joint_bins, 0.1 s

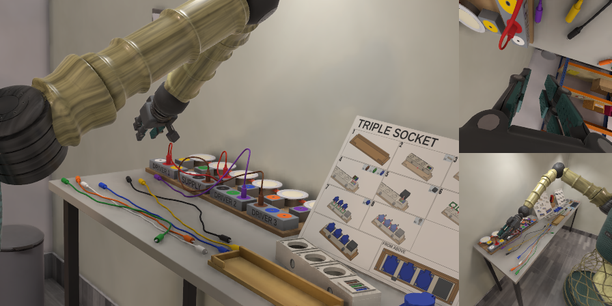R joints 123 30 38 102 -19 6 132, 893 -39 988, 60 60 -52, -74 67 -8, 28. Torso joints 603. Camera -924 -935 1422, 91 33 -24, 35 -94 4

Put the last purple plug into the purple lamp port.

119 131 132 128 126 136 129 64 128
